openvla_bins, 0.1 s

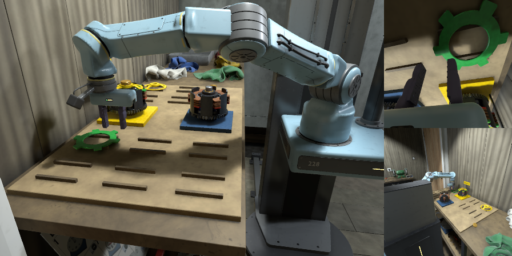R -217 -13 698, 0 91 41, -98 -7 16, 37. Base. Camera 343, 0 -91 -41

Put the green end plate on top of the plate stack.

128 128 128 128 128 128 130 128 128 128
